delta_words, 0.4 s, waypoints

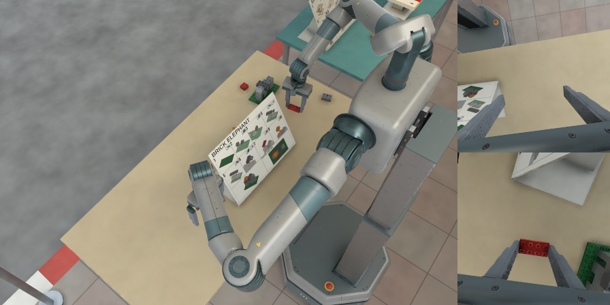R 249 1586 1277, 1 100 0, -87 1 49, 63. L -135 1398 661, 0 100 0, -63 0 -77, 128. Base. Camera 1658, -4 84 54, 100 4 0

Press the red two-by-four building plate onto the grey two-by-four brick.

R left 95 up 45 away 142 cw 3 close 10 L right 0 B500500500
